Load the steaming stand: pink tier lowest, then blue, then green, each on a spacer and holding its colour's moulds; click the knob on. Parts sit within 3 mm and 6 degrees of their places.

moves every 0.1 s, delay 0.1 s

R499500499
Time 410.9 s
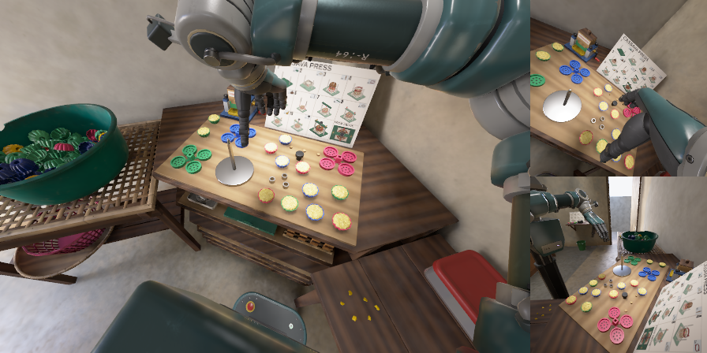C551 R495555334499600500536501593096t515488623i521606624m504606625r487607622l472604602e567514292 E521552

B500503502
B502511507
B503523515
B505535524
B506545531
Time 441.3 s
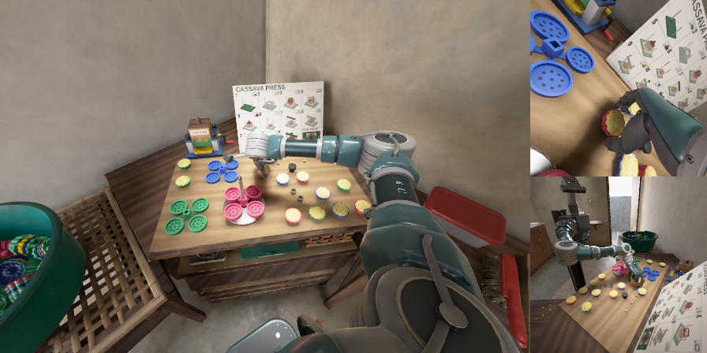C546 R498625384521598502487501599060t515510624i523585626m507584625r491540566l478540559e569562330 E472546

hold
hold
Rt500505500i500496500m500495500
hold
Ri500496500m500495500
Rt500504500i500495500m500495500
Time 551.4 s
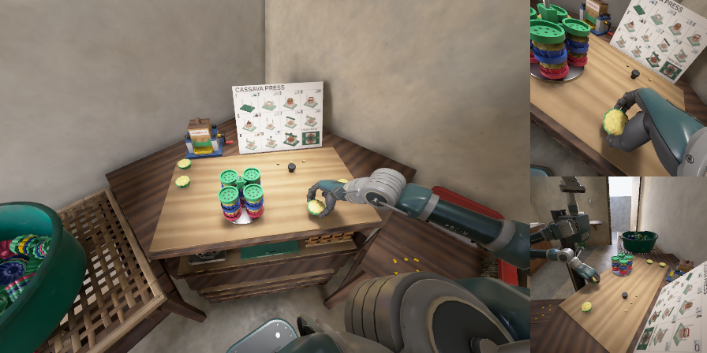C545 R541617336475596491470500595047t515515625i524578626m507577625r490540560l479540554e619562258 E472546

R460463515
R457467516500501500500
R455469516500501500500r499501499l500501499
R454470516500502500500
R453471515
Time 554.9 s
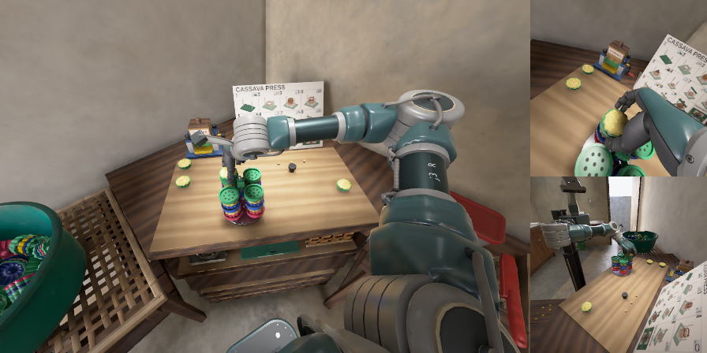C546 R471595351474596493477501597060t515509625i524584626m507584625r490540558l478540553e573540328 E472546

R500500498r500500503
Rr500500502l500500502
Rr500500502
R500499498r500500502l500500502
Rr500500502l500500502
Rr500500502
R500495498i500501500m500501500
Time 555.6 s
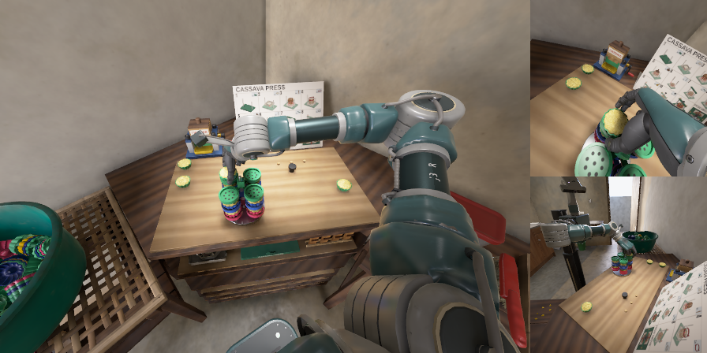C546 R471595351474596493477501597062t515508625i523585626m507585625r490540565l478539558e573540328 E472546

R500487498
R505479499500501500500
R514473500500503499500
R528474502501504497500
R541479503501506495500
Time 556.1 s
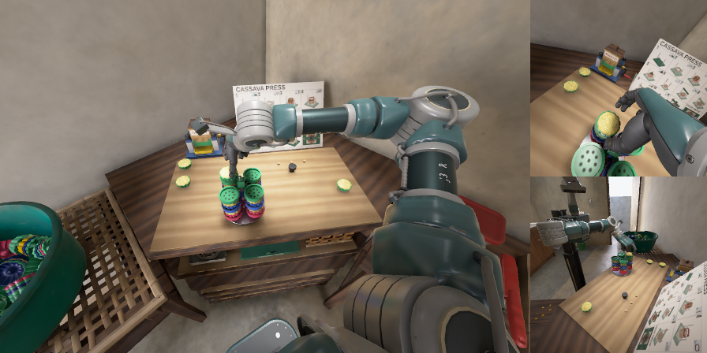C546 R475586351475597494480501598062t515508625i523586626m507586625r490540566l478539559e575538326 E472546

R550489504501507495500
R554498505501508494500
R555507505500508494500
R554513505500508494500
R554516506500508494500
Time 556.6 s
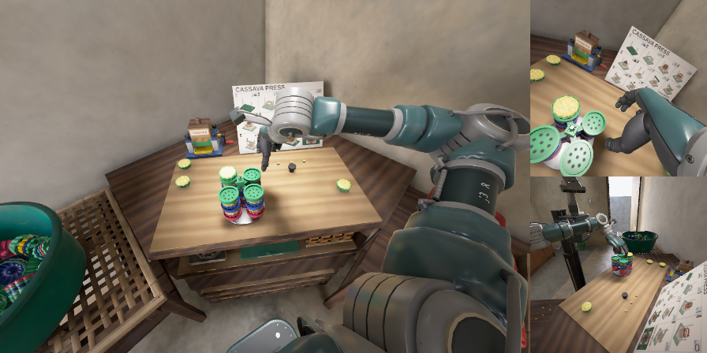C545 R501584354483599498492501600062t515508625i523586626m507586625r490540566l478539559e591542316 E472546

R554517506501508494500
R553517506500508494500
R553518505500508494500
R553518506500508494500
R553518506500508494500
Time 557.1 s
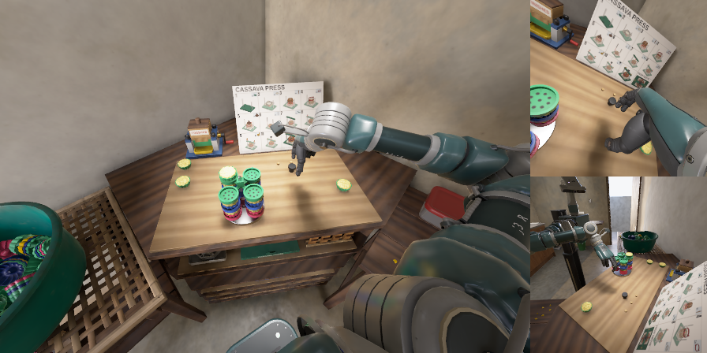C545 R528593358492600500506501600062t515508625i523586626m507586625r490540566l478539559e605551300 E472546

R552517507500508494500
R552517507499508494500e513514470
R552518507499507494500
R552519507499507495500
R551521507499508494500
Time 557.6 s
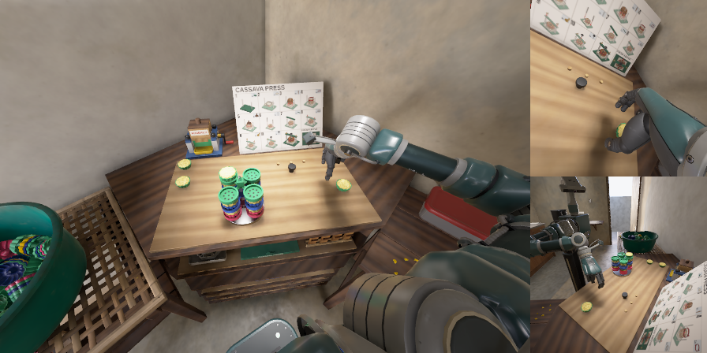C545 R555603362502600499519501598062t515508625i523586626m507586625r490540566l478539559e613557285 E472546

R549522507499508494500
R539522505500506495500
R528521503500504497500
R514517501e501504495
R505512500
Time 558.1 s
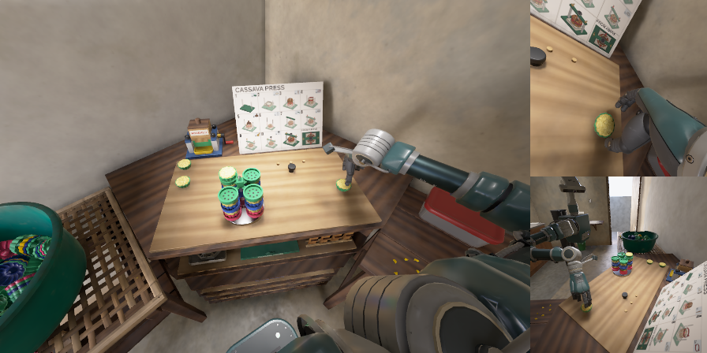C545 R575614365509600497529501596062t515508625i523586626m507586625r490540566l478539559e616559277 E472546

R500506500
R499503499
hold
hold
hold
R499506499
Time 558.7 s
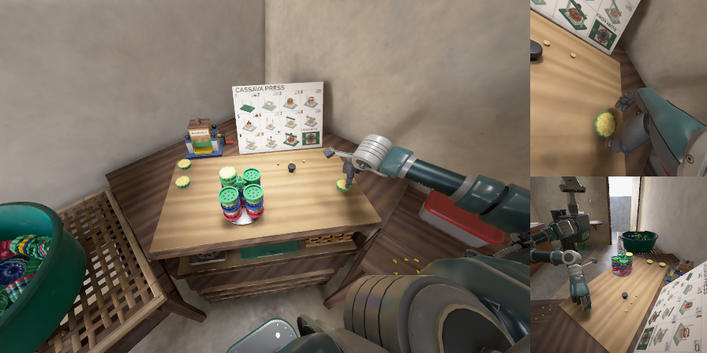C545 R576617365509600497529500596062t515508625i523586626m507586625r490540566l478539559e616560277 E472546

R498512499
R498518500
R499518500t500501500i500499500m500499500
R499515499t501504500m500498500
R499509499t500501500m500499500
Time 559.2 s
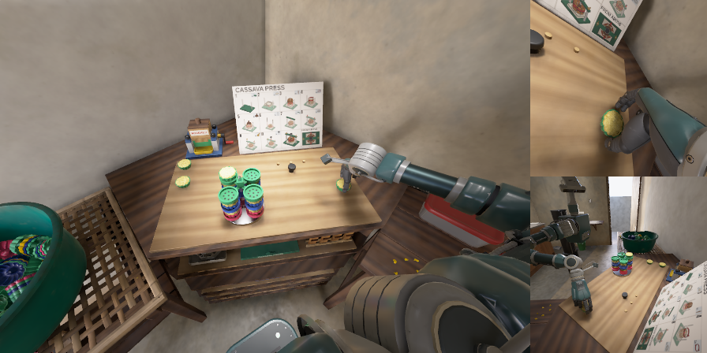C545 R576624365509600497529501596062t515509625i523585626m507585625r490540566l478539559e615559278 E472546

R499504499t500504500i500498500m500497500
Rt500499500i500499500m499500500
hold
Rt500502500i500498500m500497500
Rt500504500i500496500m500495500
Ri500496500
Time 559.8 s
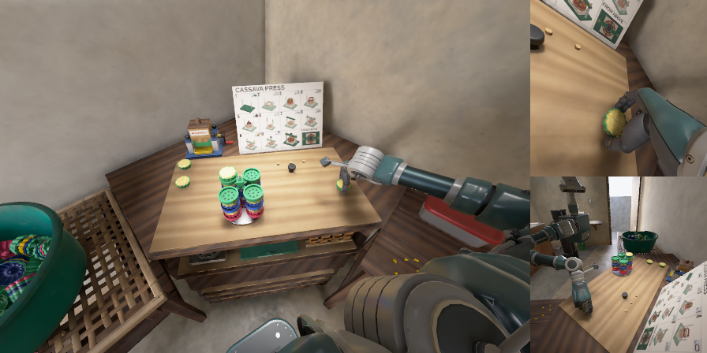C545 R576626365509600497529501596058t515510625i523584626m506584625r490540566l478539559e615558279 E472546

Rt500504500i500495500m500495500
Rt500499500i500495500m500499500
Ri500495500
Rt500502500i500499500m500498500
Rt501510499i500498499m500495499r500500499l501500499
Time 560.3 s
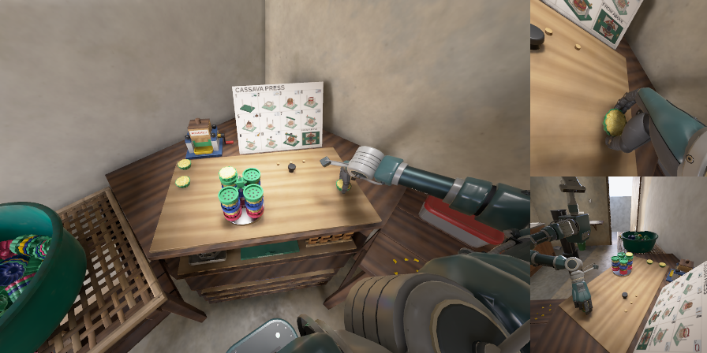C545 R576626365509600497529500596051t515512625i524578626m506579626r490540566l478539559e615558279 E472546

Rt501516498i500496499m500493498r500500497l501500497
Rt501516498i499494499m500493498
R499498499t501515498i499492499m500492498r500500497
R497492498t500515498m500491498r500500497l501500498
R492483496l501501498
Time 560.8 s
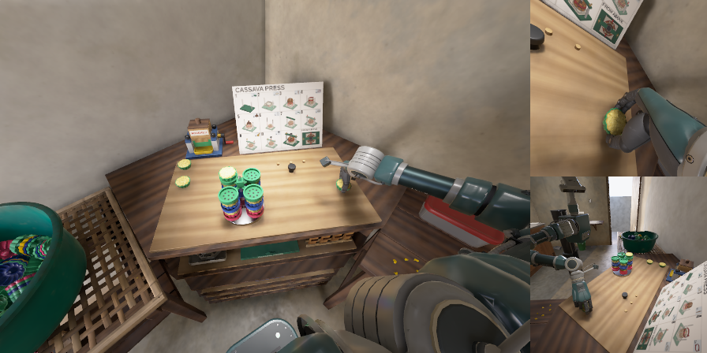C545 R576626365509600497529501596048t515515624i523578625m506578625r490540563l479539556e615558279 E472546

R480473492r500500497l500501498
R467466488r500500497l500500498e497500509
R457464486e494499517
R454465484r500501498l500501498
R452468483
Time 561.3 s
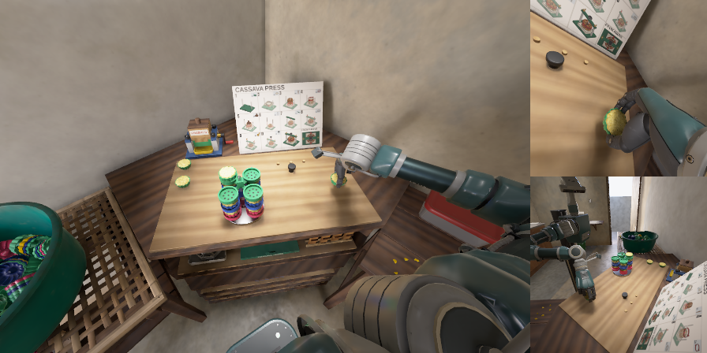C545 R564613361509600497529500596048t515515624i524577625m506578625r491540559l479540553e614558282 E472546

R450470482
R449472482r499501499l500501499
R448473481
R448475481
R448476480r500501499e466476541
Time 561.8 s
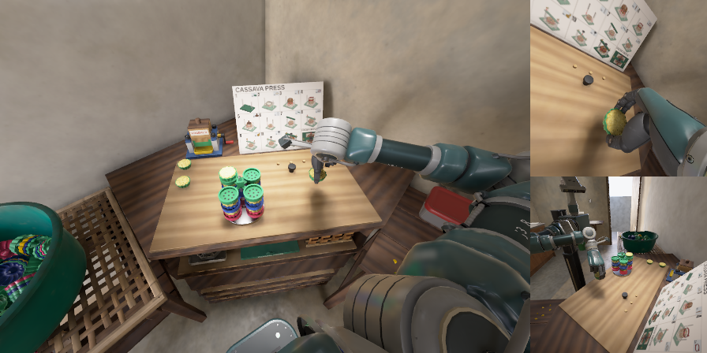C545 R540598353509600497529500596048t515515624i524577625m506578625r490542557l478541551e606551299 E472546

R448478480e461474540
R447479480e457471538
R445482479
R445486479e446471532
R446493479e444466525
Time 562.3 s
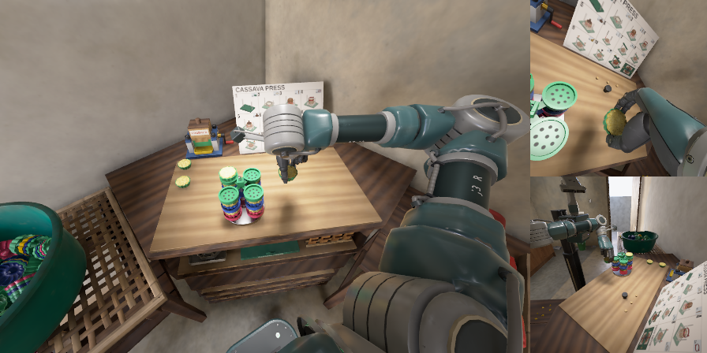C545 R514587343509600497529500596048t515515624i524577625m506578625r490542556l478542551e585538320 E472546

R450498480e444458515
R461504484e455466508
R475509489e470483505
R489511495
R497509498
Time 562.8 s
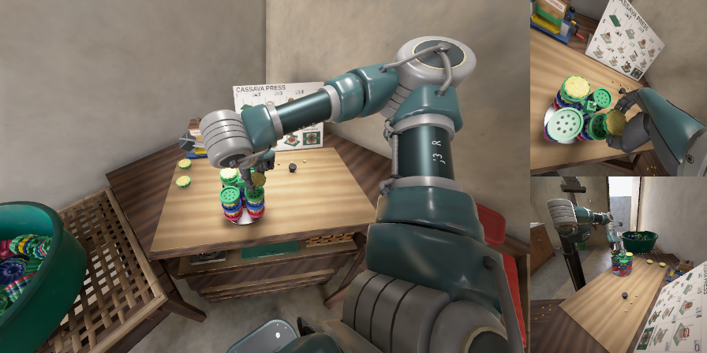C545 R493588336510599497529500596048t515515624i524577625m506578625r490542556l478542551e561522328 E472546

R499504499
R499501498
hold
hold
hold
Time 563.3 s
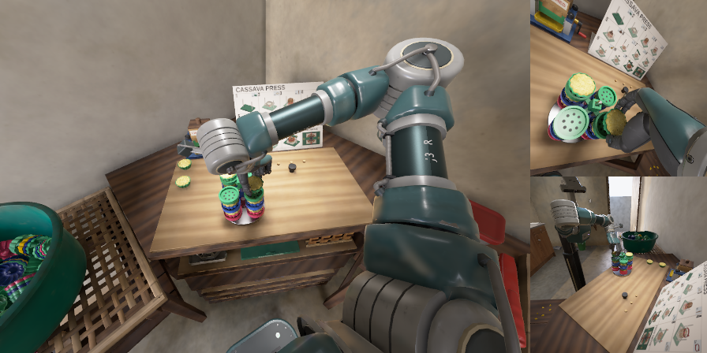C545 R492590335509599497529501596048t515515624i524577625m506578625r490542556l478542551e559523329 E472546

R499503499
R499507498
R499511498
R500512498t500511499i500495500m500494499
R500509499t500504500i500498500m500498500
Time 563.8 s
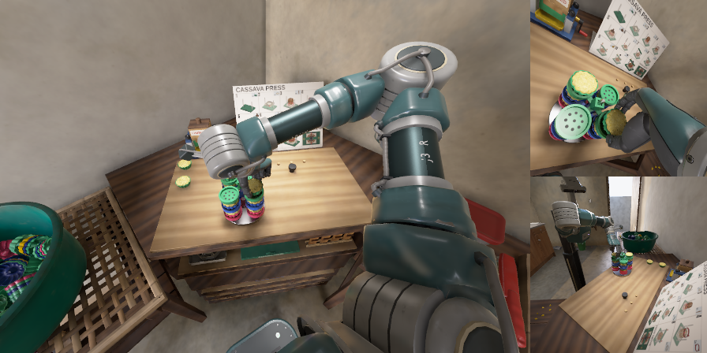C545 R492593335509599496529501596048t515515624i524577625m506578625r490542556l478542551e558524330 E472546

Rt500499500i500501500m500501500
Rt500499500i500501500m500501500
Rt500498500i500502500m500502500
Rt500498500i500502500m500502500
Rt500495500i500505500m500505500r500499501l500499501
Rt500496500i500505500r500497503l500499504
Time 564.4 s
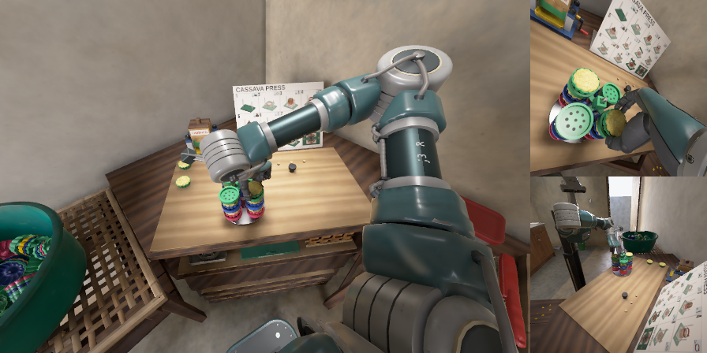C545 R492595335509599496529501596054t515511625i524580625m506581626r490542556l478542551e558525330 E472546

Rt500498500r500498506l500499503
Rl501499506
R499496498t500499500i500502500m500502500
R499489499r500500502
R493481503500500501500r500500502l500500502
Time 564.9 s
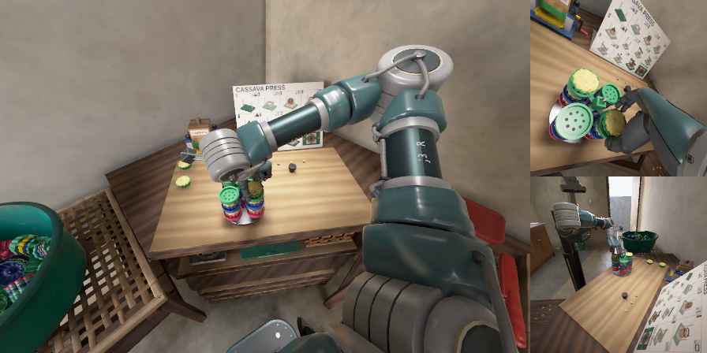C545 R492594335509600497529501596062t515508625i524585625m506585626r490540562l479540558e558525330 E472546

R483477510501498502500r500500502
R470479518501496503500r500500502
R460486525501494504500r500500502l500499501
R454495529501493506500e476500505
R453504531502493506500e474504506
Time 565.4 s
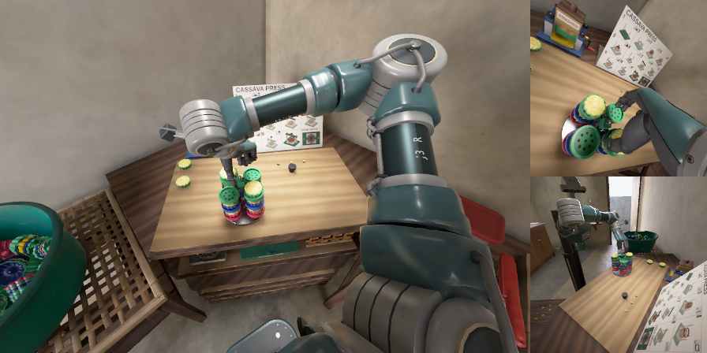C545 R479586344505600498524501597063t515508625i524586625m506586625r490540565l478539560e553522330 E472546

R454511532502493506500e474508507
R455515532502493507500
R455517532502492507500
R456518532502492507500
R456519533501493507500
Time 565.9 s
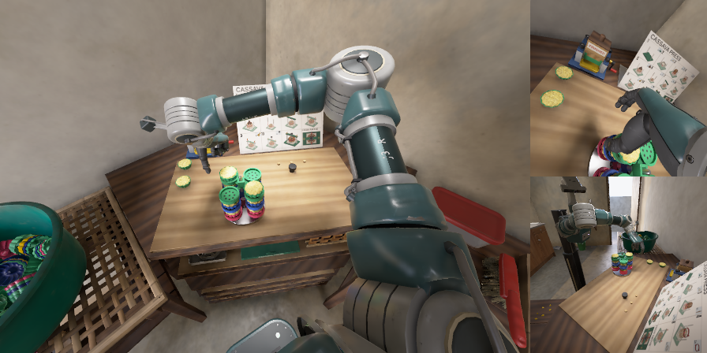C546 R456592360495600499511501599063t515508625i524586625m506586625r490540566l478539560e539526334 E472546

R457518534501493507500
R457518535501493507500
R457518535501493507500
R458520535501493507500
R458520534501492506500
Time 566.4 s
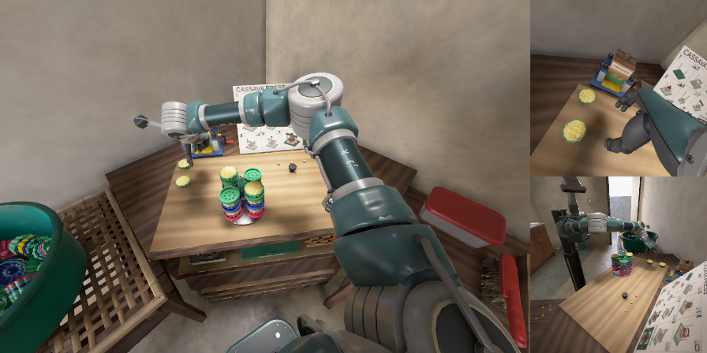C546 R434601378484599498499502600063t515508625i524586625m506586625r490540566l478539560e525536336 E472546

R459522534501493506500
R460523533501493507500
R468524527501494506500
R478523518501496504500
R488518509
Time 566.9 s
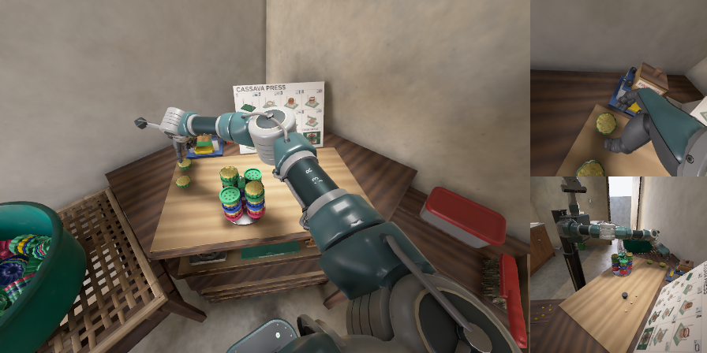C546 R415612394475597496487501599063t515508625i524586625m506586625r490540566l478539560e506550332 E472546

R495513503
R499507500
R500503498
R500501498500500500500
hold
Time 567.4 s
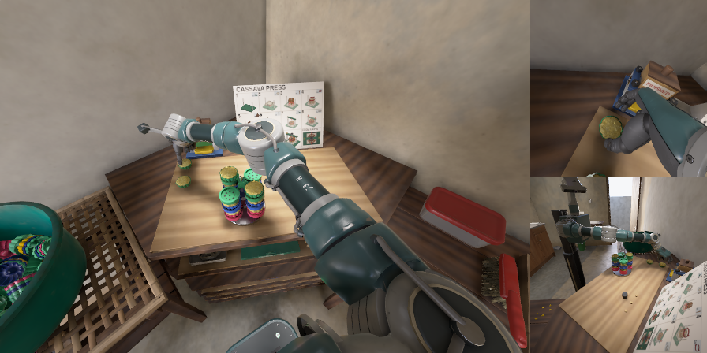C546 R413617396474596496486500599063t515508625i524586625m506586625r490540566l478539560e501556330 E472546

hold
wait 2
R501499498
hold
hold
R500499497
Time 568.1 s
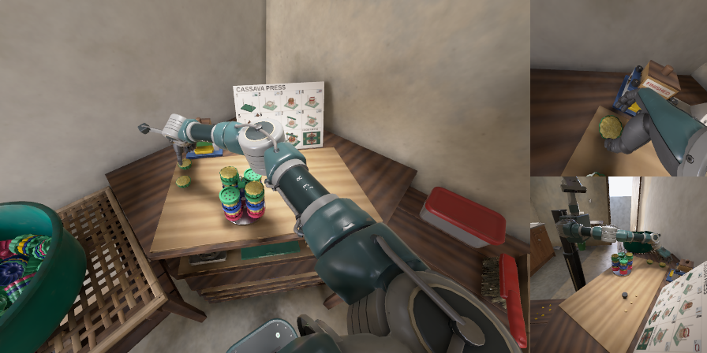C546 R413617396474596496486501599063t515508625i524586625m506586625r490540566l478539560e501556330 E472546

hold
hold
R500505498
R500512498
R500519497
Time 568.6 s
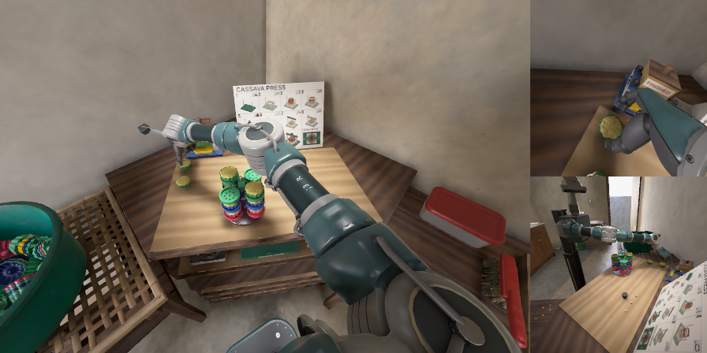C546 R413618396474596496486501599063t515508625i524586625m506586625r490540566l478539560e501556330 E472546

R500519498t500502500i500498500m500498500
R500515498t500504500
R500509498t500502500
R500503498t500504500i500498500m500497500
Rt500499500i499500500m500500499
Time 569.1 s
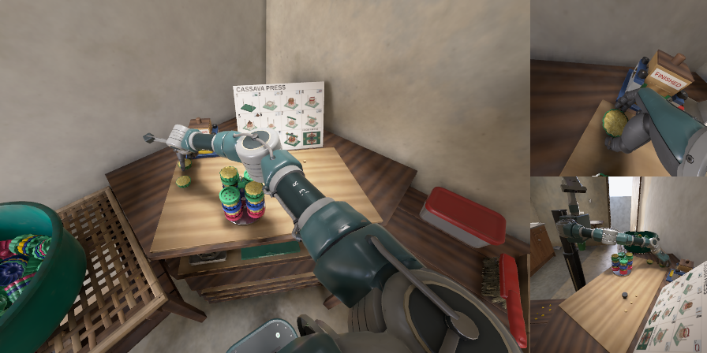C546 R413626396474596496486501599059t515510625i524584625m506584626r490540566l478539560e499561329 E472546

Ri500501500m500501500
Rt500504500i500495500m500495500
Ri500495500m500495500
Rm500495500
Rt500499500i500495500m500495500
Rt500499500i500499500m500498500
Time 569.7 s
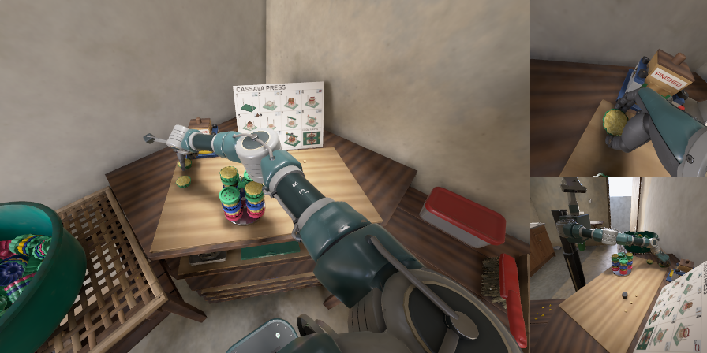C546 R413626396474596496486501599051t515513625i524580626m506579625r490540566l478539560e499561329 E472546

Rt500505500i500498500l501500499
Rt501513498i500497499m500498499r500500497l501500497
Rt501517498i499494499m500495499
R501495498m500494498r500500497
R503488497i499491499m500491498r500500497l501500497
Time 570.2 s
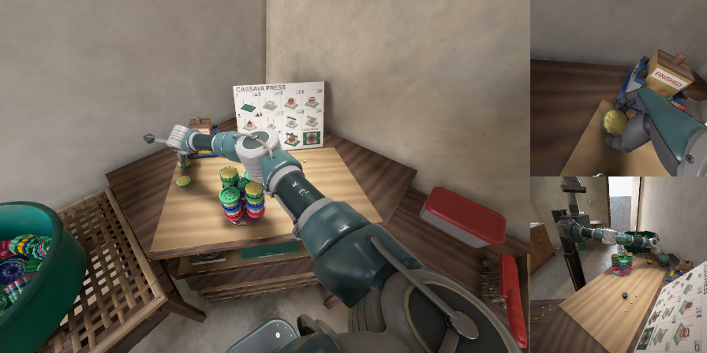C546 R413626396474596496486501599048t515515624i524579625m506579625r490540564l479539558e499561329 E472546

R511478493500498500500r500500497
R524471486500496500500t500514498
R536468480500494500500m500493499r500500497l500500498
R543468476500493500500
R545470475500492500500
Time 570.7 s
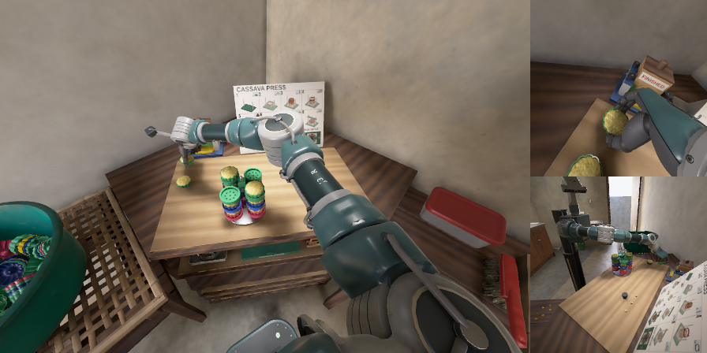C546 R421616391474596495482500598048t515515624i524578625m506578625r490540560l479539554e514552335 E472546

R546471474499492500500t501515498r500501498l500501498
R546472475499492500500e557481500
R546472475499492500500e557481495
R547472475500491499500r499501499l500501499
R547472474499491499500
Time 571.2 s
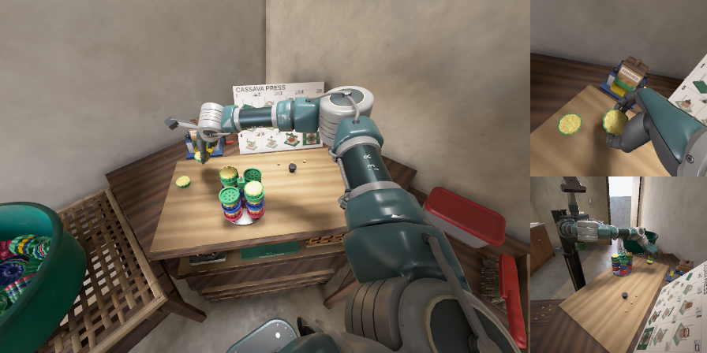C546 R444601379474596492469500595048t515515624i524578625m506578625r491540557l479540552e544541336 E472546

R547472475499492500500
R547473475499492500500m500492498r500502499l500501500
R547475474500492499500
R548478472500492499500
R548486471500492500500
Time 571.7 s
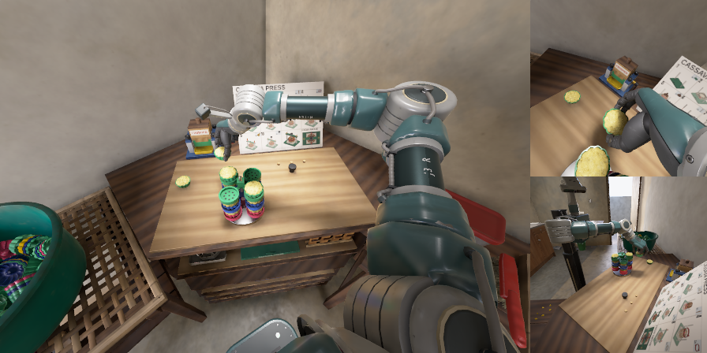C546 R467588367476596488456500590048t515515624i524578625m506578625r490542556l478541551e571537328 E472546

R547496470499492500500
R539505473499493499500
R526511479499495499500
R513513487
R505512494
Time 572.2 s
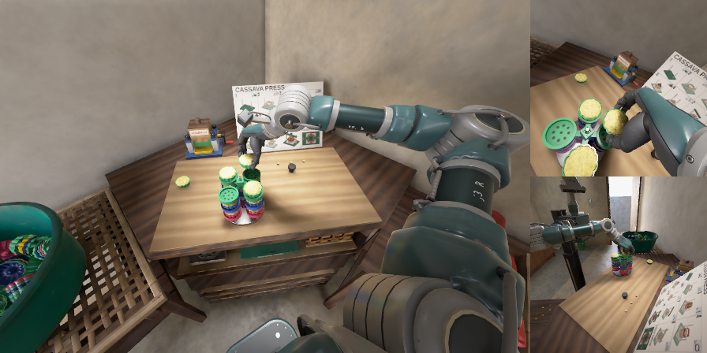C545 R488586355477596486446500584048t515515624i524578625m506577625r490543556l478542551e591543316 E472546

R501508498
R500503499
hold
hold
hold
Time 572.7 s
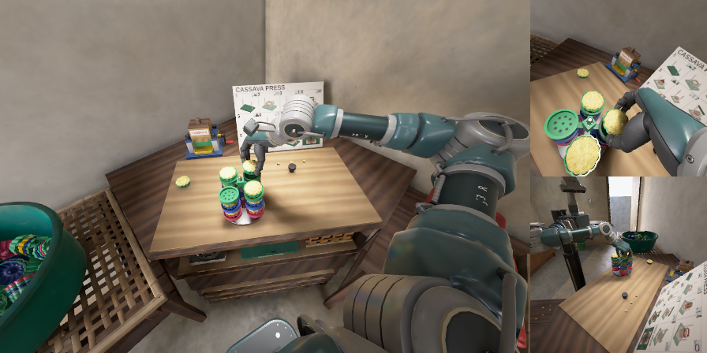C545 R489590353478596485446501584048t515515624i524578625m506577625r490543556l478542551e593545314 E472546

hold
R499499499
hold
hold
R499500499
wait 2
R500503498
R500507498
R500511498e503500498
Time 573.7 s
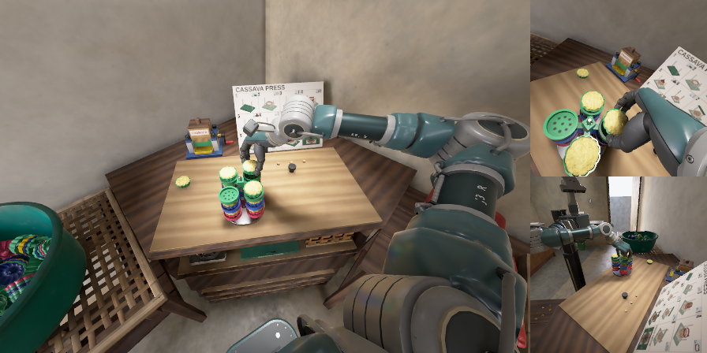C545 R489591353478596485446501584048t515515624i524578625m506577625r490543556l478542551e593545315 E472546

R500512498t501511499i500494500m500494499
R499508498t500504500i500498500m500498500
R499504499501500500500t500499500i500501500m500501500
Rt500499500m500501500
Rt500499500i500502500m500502500
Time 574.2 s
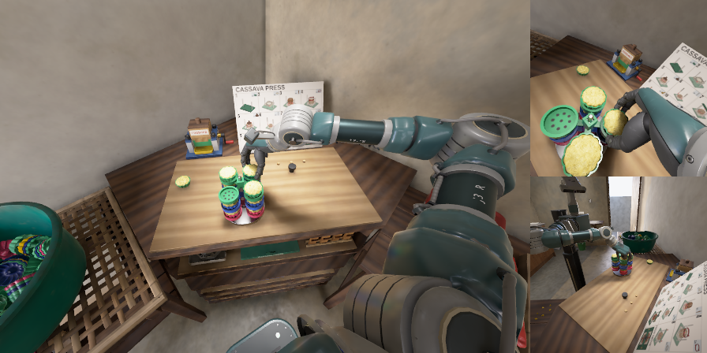C546 R489595353478596485446500584050t515513625i524579625m506579625r490543556l478542551e593545315 E472546

Rt500498500i500503500m500503500
Rt500495500i500506500m500506500r500499501l500499501
Ri500504500r500497503l500499504
Rt500497500r500498506l500499503
R499495498t500498500i500501500m500502500r500499504l501499505
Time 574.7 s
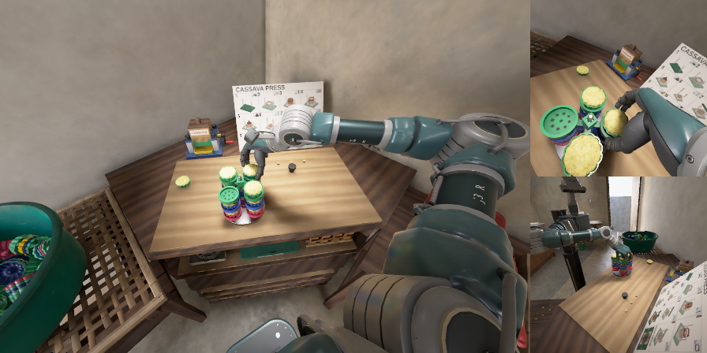C545 R489595354477596485446500584061t515509625i524585625m506584625r490541558l478541553e593545315 E472546

R499488498t500499500r500500503l501499504
R492480500500499500500r500500502l501499504
R479476503500498499500r500500502
R464477506501497499500r500500502
R451484509501495498500r500500502l500500501
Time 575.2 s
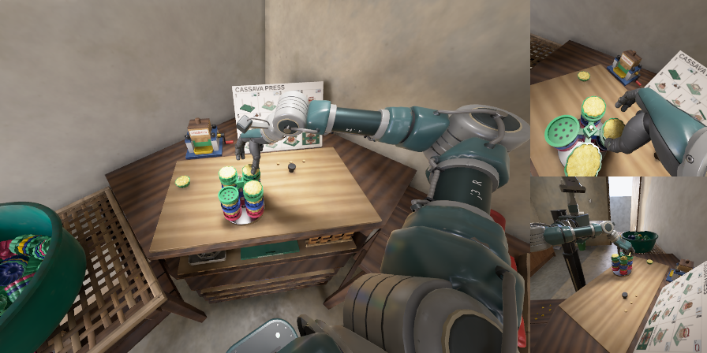C545 R484588355478596485444501583063t515508625i524585625m506586625r490540563l479539559e590542317 E472546

R445493511502494498500r500500502e452483528
R443503512502494498500r500500502
R444511512502495498500
R446518511502495498500
R447522511502495499500
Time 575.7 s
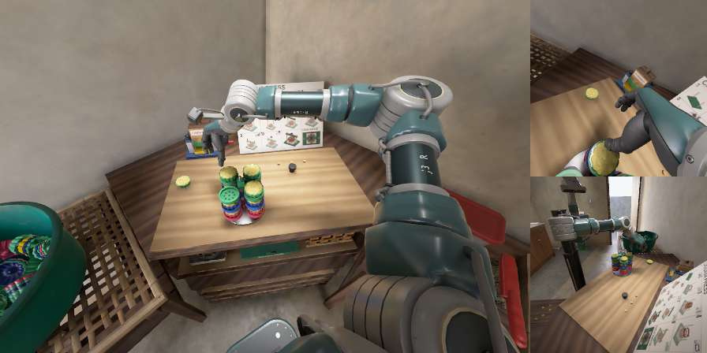C546 R458588361484598485437501577063t515508625i524585625m506586625r490540566l479539559e566535330 E472546

R448525511503495499500
R448527511503495499500
R449530510503494498500
R452532509502495498500e446518504
R456535508502495499500e451518500
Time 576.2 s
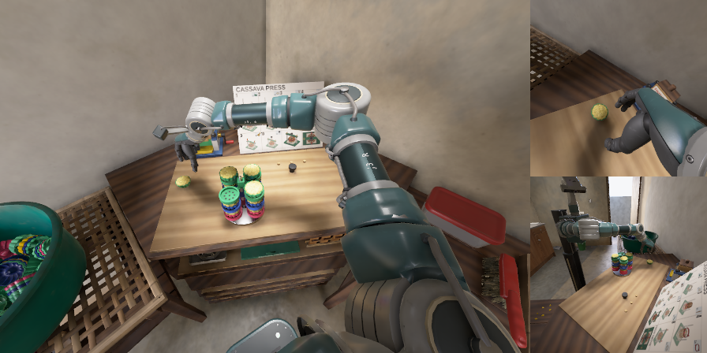C546 R432601367488598487429501571063t515508625i524585625m506586625r490540566l479539559e539540337 E472546

R466534507502496499500e460520498
R479530504502497499500
R490522502
R497515500
R499508499
